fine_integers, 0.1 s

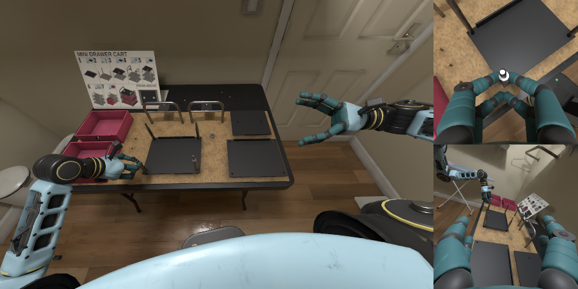R 365 -315 307, 33 93 -16, 90 -25 36, 112, tips 19 -66 131, 19 66 131, -19 66 131, -19 -66 131. L 429 245 99, 39 -36 -85, -71 -71 -3, 7, tips 19 9 130, 19 -14 130, -19 -8 129, -19 2 129. Base. Camera 123 -15 601, 57 -11 -82, -19 -98 0
36472,-31482,30725,-14269,-14817,-15879,11170,1857,-6584,13116,1857,6568,13122,-1857,6568,13122,-1857,-6568,13122,42926,24504,9887,26340,-11052,7645,729,1862,931,12983,1857,-1418,13036,-1857,-779,12940,-1857,203,12896,0,0,0

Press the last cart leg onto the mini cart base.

36465,-31479,30724,-14267,-14818,-15880,11170,1857,-6583,13116,1857,6567,13122,-1857,6567,13123,-1857,-6567,13123,42910,24465,8657,26351,-11039,7654,0,1868,-1037,11900,1857,1773,11138,-1857,1935,11156,-1857,-2291,11051,-3,9,0
